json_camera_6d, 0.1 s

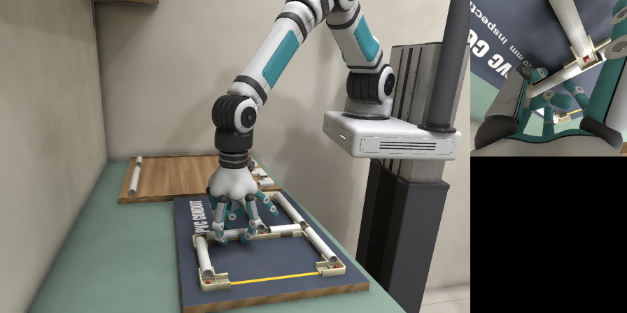R -9 159 693, -3 96 28, 22 28 -93, 44, tips 0 -16 147, 111 -36 130, 22 30 147, -22 30 146, 20 6 93. Base. Camera 387, 3 -96 -28
{"arm": {"position": [-0.009, 0.159, 0.693], "rotation": [0.976, -0.032, 0.218, 0.217, 0.285, -0.934], "gripper": 0.044, "thumb": [0.000, -0.016, 0.147], "index": [0.111, -0.036, 0.130], "middle": [0.022, 0.030, 0.147], "ring": [-0.022, 0.030, 0.146], "little": [0.020, 0.006, 0.093]}, "base": [0.000, 0.000, 0.000]}

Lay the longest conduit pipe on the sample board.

{"arm": {"position": [-0.009, 0.153, 0.691], "rotation": [0.976, -0.032, 0.217, 0.217, 0.284, -0.934], "gripper": 0.044, "thumb": [0.000, -0.016, 0.147], "index": [0.112, -0.037, 0.129], "middle": [0.022, 0.030, 0.147], "ring": [-0.022, 0.030, 0.146], "little": [0.020, 0.006, 0.093]}, "base": [0.000, 0.000, 0.000]}
